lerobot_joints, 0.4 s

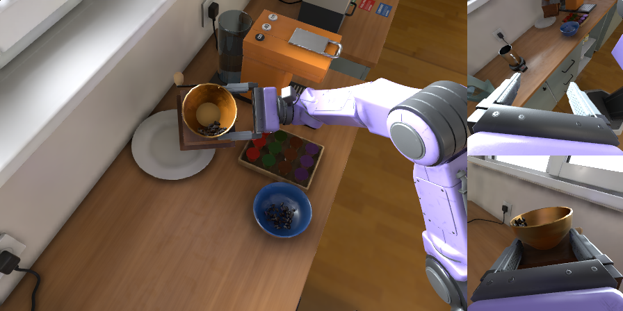R joints 162 32 -78 107 147 -101 41, 345 -709 1093, 97 -23 -1, -20 -85 48, 92. L joints 154 58 49 122 -4 -51 117, 411 57 1169, 11 -83 -55, -91 14 -39, 94. Torso joints 709. Camera 510 -269 1689, -22 -47 -85, -94 34 6
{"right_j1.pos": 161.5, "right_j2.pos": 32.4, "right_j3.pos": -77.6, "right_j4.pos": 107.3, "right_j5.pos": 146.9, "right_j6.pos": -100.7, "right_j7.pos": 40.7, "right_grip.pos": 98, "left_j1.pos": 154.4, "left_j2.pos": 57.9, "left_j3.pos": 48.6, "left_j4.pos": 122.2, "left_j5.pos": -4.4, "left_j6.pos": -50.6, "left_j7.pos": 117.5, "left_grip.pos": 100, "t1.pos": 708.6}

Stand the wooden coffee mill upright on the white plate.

{"right_j1.pos": 159.4, "right_j2.pos": 36.0, "right_j3.pos": -69.7, "right_j4.pos": 100.7, "right_j5.pos": 149.7, "right_j6.pos": -87.0, "right_j7.pos": 48.4, "right_grip.pos": 89, "left_j1.pos": 154.5, "left_j2.pos": 58.3, "left_j3.pos": 48.4, "left_j4.pos": 122.3, "left_j5.pos": -4.5, "left_j6.pos": -50.8, "left_j7.pos": 117.5, "left_grip.pos": 100, "t1.pos": 708.9}
